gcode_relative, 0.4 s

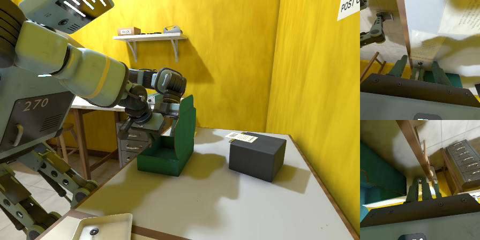R 535 11 777, 14 56 -82, -97 24 0, 10. L 543 58 778, -12 -46 -88, 97 -24 0, 64. Base. Camera 763 -614 1028, -22 94 -26, 97 22 0

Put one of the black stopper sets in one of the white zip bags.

T1 G91 G1 X0.8 Y1.5 Z0.2 A0.0 B0.0 C2.2 S8.4
T2 G91 G1 X1.0 Y-0.8 Z-2.8 A0.0 B-0.1 C2.4 S55.0
